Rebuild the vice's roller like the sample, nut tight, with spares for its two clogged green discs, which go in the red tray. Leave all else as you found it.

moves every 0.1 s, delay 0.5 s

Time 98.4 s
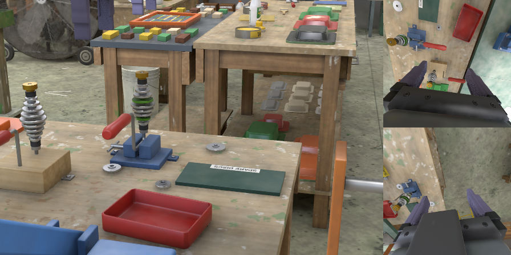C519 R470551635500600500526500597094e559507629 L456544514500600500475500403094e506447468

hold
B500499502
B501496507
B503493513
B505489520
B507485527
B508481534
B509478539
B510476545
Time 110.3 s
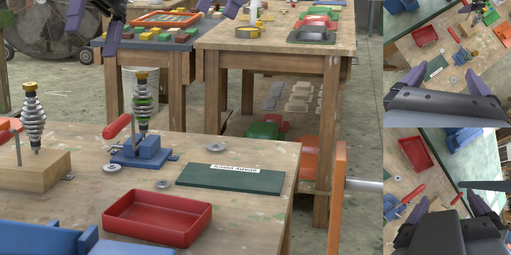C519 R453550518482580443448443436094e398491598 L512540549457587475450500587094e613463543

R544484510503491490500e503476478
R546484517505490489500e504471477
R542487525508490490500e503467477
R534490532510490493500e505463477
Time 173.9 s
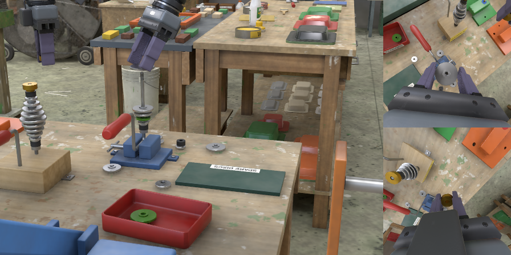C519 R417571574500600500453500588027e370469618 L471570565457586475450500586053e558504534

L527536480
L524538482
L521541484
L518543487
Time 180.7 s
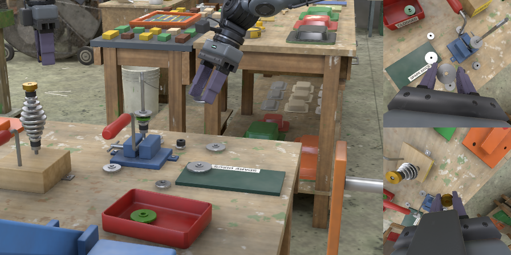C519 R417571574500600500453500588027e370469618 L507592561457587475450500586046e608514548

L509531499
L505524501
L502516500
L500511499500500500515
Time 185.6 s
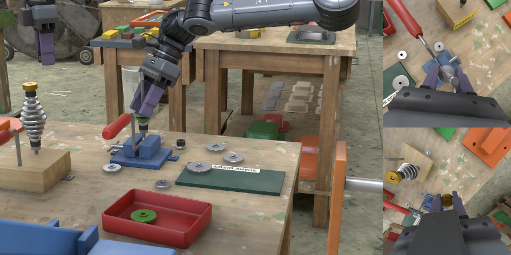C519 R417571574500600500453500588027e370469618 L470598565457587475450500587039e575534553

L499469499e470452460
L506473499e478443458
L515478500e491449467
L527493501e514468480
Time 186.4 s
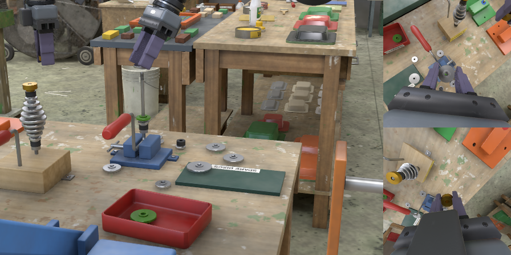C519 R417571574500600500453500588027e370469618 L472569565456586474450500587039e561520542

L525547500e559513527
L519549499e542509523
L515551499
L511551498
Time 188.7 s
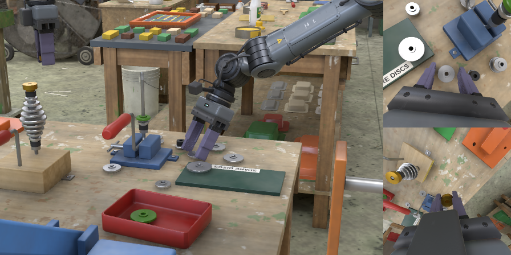C519 R417571574500600500453500588027e370469618 L501624565457586475450500587053e597528553

L461472504
L459478501
L463488498
L470496495
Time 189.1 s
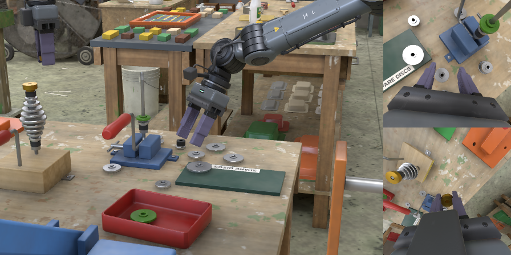C519 R418571574500600500453500588027e370469618 L497614566457586475450500587053e597527552

L480501495
L488502496
L495502497
hold
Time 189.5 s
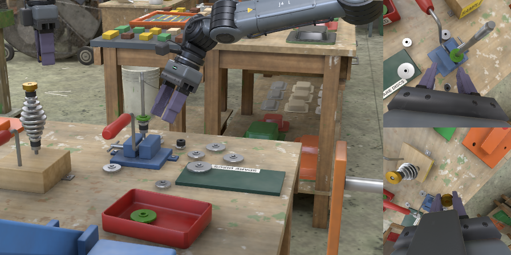C519 R417571574500600500453500588027e370469618 L481602568456586475450500587048e585532552

hold
L501500500500500500460
L500500500500500500460
L500500500500500500460
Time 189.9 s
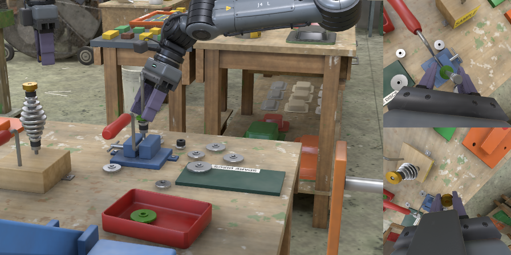C519 R417571574500600500453500588027e370469618 L471601566457587475450500587048e576535554

L500500500500500500460
L500500500500500500468
hold
hold
hold
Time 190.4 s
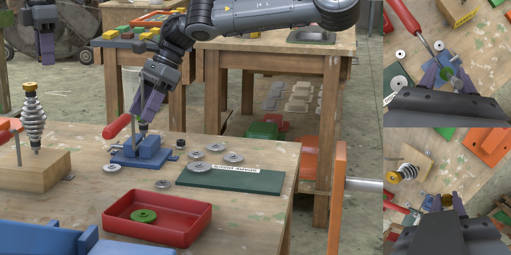C519 R417571574500600500453500588027e370469618 L470601565457587475450500587043e576535553

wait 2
L500495500
L500488500
L500475500
L500464500
L500457500
L501452501e475506505
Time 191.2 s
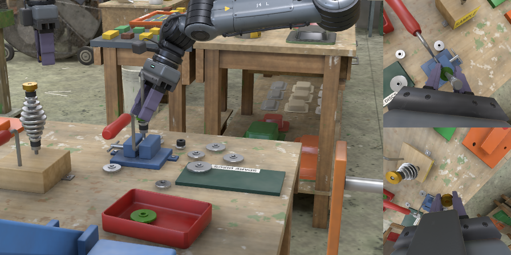C519 R417571574500600500453500588027e370469618 L470601565457587475450500587032e576535553

L500458500e470493490
L499468500e472468467
L499474500e474447454
L502475494500499499500e481445459
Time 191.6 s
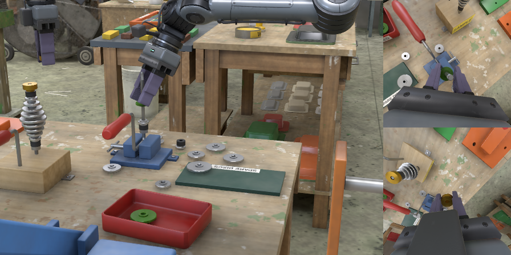C519 R417571574500600500453500588027e370469618 L470590565457587475450500587032e575536555

L505475485501497499500e492452469
L509483472501495499500e507457475
L512496459500494500500e523459479
L514506451500493500500e533470485
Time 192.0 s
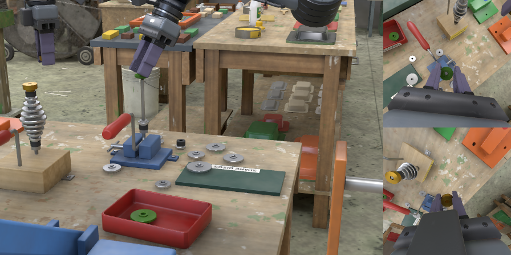C519 R418571574500600500453500588027e370469618 L470574566456586475450500587031e565532551

L514513450500493500500e535489495
L514519452500493500500e532502502
L514522453500493500500e527505504
L513525454500493500500e521506504
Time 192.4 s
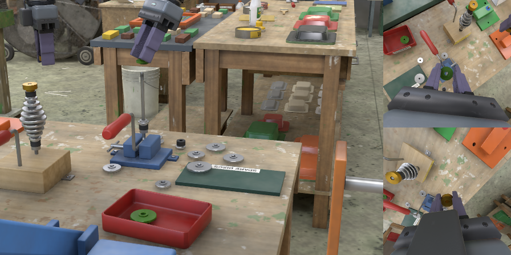C519 R417571574500600500453500588027e370469618 L473566557458587473445500584031e561510536

L513527455500492501500e516506505
L512529456499492501500e511507505
L513531458499492500500e506507504
L512532459500492500500
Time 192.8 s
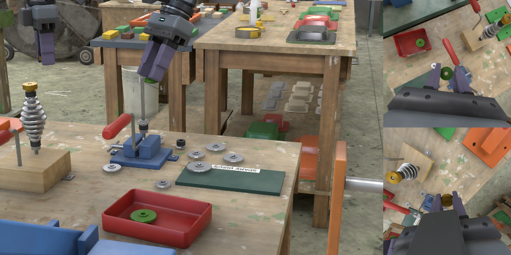C519 R417571574500600500453500588027e370469618 L479572535462587468436500577031e575503533

L512532460500492500500
L511534461500493500500
L510535463500493500500
L509532466500493500500
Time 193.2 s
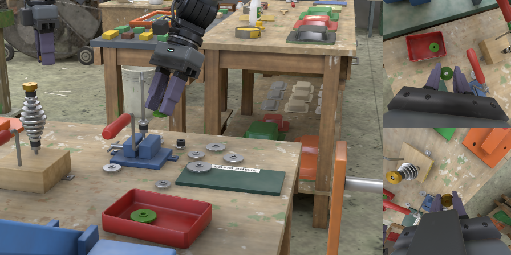C519 R417571574500600500453500588027e370469618 L485584515466587464428500569031e582506535

L508528472500493500500
L506521479499494500500
L503514487499495500500
L502508494500496500500
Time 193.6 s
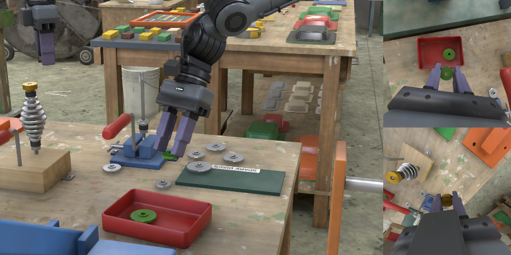C519 R417571574500600500453500588027e370469618 L490599497470587460420500560031e581510536

hold
L500500500
hold
hold
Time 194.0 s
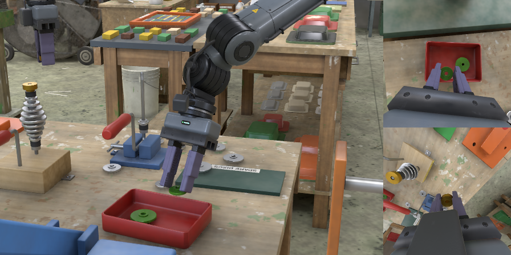C519 R417571574500600500453500588027e370469618 L493610485474587457415500552031e576514538

L500507500
L500515500
L500521500
L500522500
L500518500
L499515500500500500510
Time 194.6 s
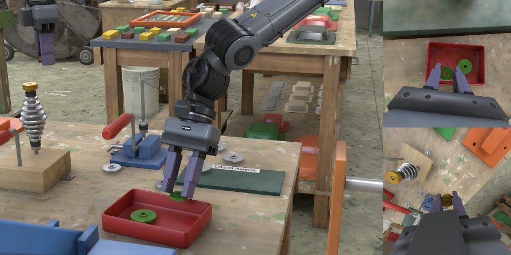C519 R417571574500600500453500588027e370469618 L493611484475587457413500550031e574515538

hold
hold
hold
hold
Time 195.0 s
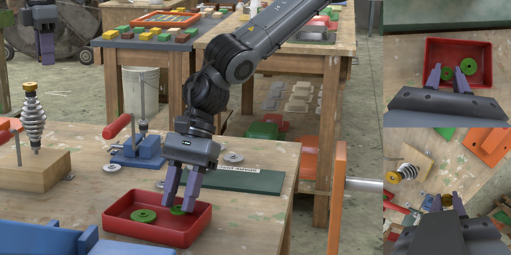C519 R417571574500600500453500588027e370469618 L494620484475587457413500550031e570519540

hold
hold
L500500500
hold
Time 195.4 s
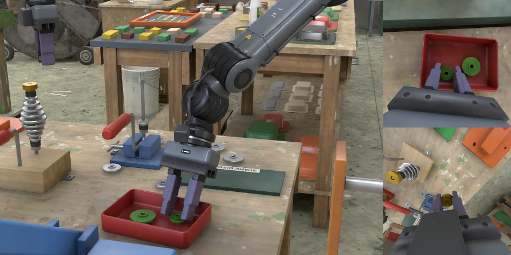C519 R417571574500600500453500588027e370469618 L493623484475587457413500550040e568520541

hold
L499492502500504500500
L498484506500508500500
L496475515500510500500
L493471529500511500506
L489476541500512500500
L488486549500513500500
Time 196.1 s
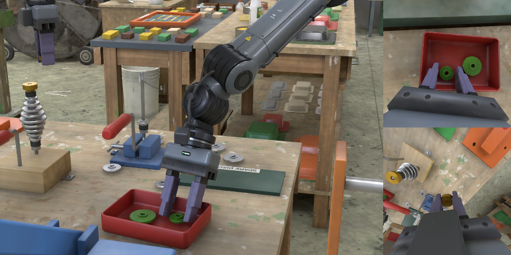C519 R417571574500600500453500588027e370469618 L493623484475587457413500550041e568521542

L486498552500513501500
L487510549500513500500
L489518542501513500500
L492520531500512500500
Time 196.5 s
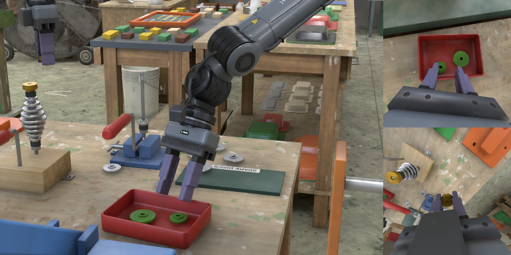C519 R417571574500600500453500588027e370469618 L491613491469587461421500562041e576515539

L495517519500511500500
L497511511500509500500
L499505504500505500500
L500502501
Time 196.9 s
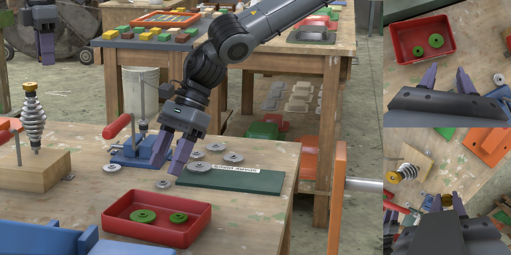C519 R418571574500600500453500588027e370469618 L486612513462587467435500576047e580516539

hold
hold
L500505500
L500511501
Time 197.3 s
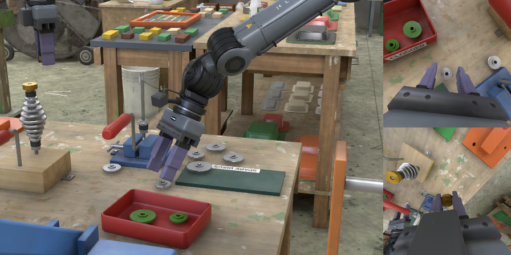C519 R417571574500600500453500588027e370469618 L483619523457587474449501586047e579518540

L500512501
L501509500
L501505499
hold
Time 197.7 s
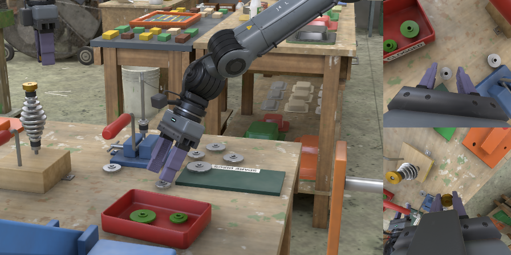C519 R417571574500600500453500588027e370469618 L483619523457587475450500586047e579518541

hold
L499500500500500500460
L500500500500500500460
L500500500500500500460
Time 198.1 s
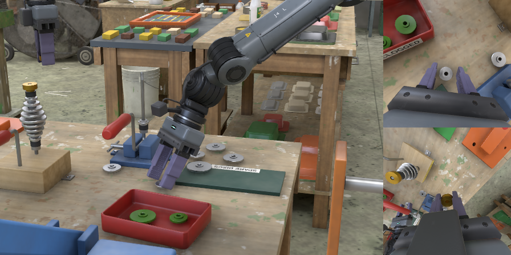C519 R417571574500600500453500588027e370469618 L483624523457587475450500587047e577520542

L500500500500500500460
L500500500500500500490
L500500500500500500490
L500500500500500500490
hold
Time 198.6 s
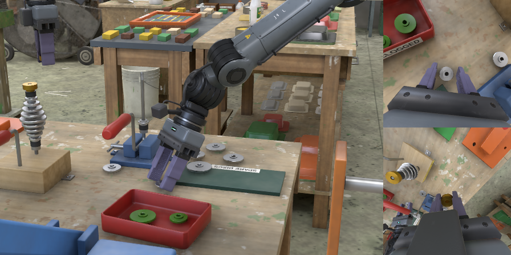C519 R417571574500600500453500588027e370469618 L483624523457587475450500586043e577521542

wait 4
L500496500
L500489501
L499476502e507487493
L498464506e509482490
L496455513e510481491
L494452520e508482492
L491452525e502484492
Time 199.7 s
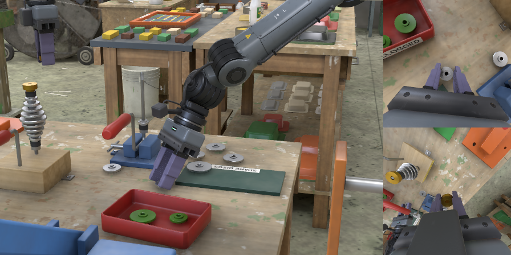C519 R417571574500600500453500588027e370469618 L483624524457587475450500587032e577520542

L491454528
L490456531
L489458534
L488461537
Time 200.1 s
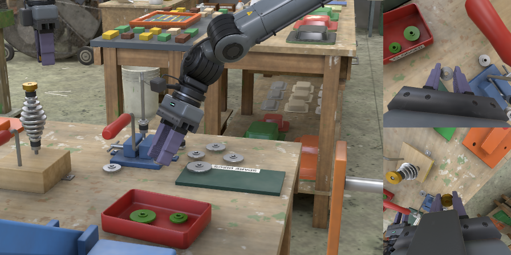C519 R417571574500600500453500588027e370469618 L483609527457587475450500586032e581514538

L487464539
L487471540
L487479538e458493498
L490492531e464490498
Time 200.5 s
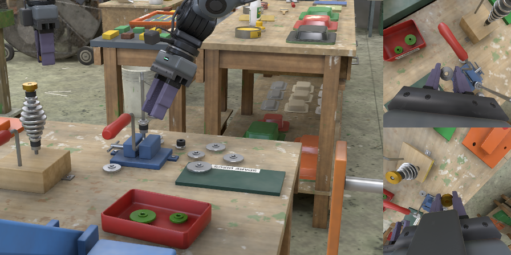C519 R417571574500600500453500588027e370469618 L479588539457587474450500586032e580508535

L493503522e473490499
L496506511e487496500
L499506504e497502501
L500506501e503504499
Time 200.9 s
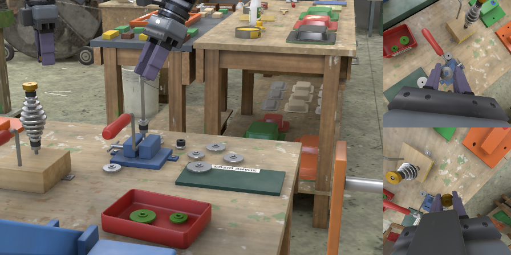C519 R417571574500600500453500588027e370469618 L474573555457586475450500587032e568505534

L500504500e503502499
L500502500e502501499
Le500501500
hold
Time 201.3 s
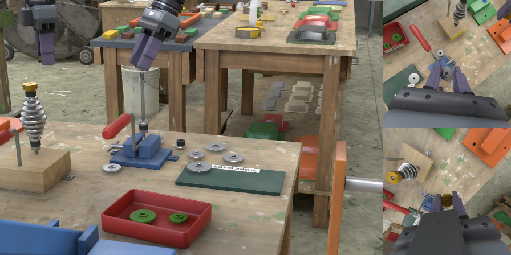C519 R417571574500600500453500588027e370468618 L471572565457587474450501586032e556502534

L500500500
hold
L500503500
L500507500
